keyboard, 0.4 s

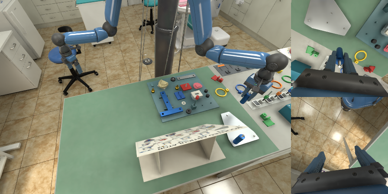R -524 650 778, 0 100 0, 85 0 -53, 94. L 521 620 475, 0 100 0, -59 0 81, 24. Base. Camera 761, -3 79 62, 100 4 0

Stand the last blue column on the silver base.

L> d25 s98 q46 x4
